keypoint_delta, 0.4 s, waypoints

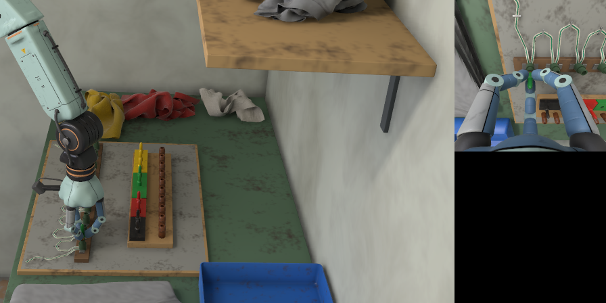R -239 989 1318, 1 100 0, 42 0 91, 6, tips 0 -11 146, 9 6 146, -9 5 146. Base. Camera 1861, 4 50 87, 100 -8 0

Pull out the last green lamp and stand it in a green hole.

R504472509503500505498500494t500515492i482489488m517490489 B500500500
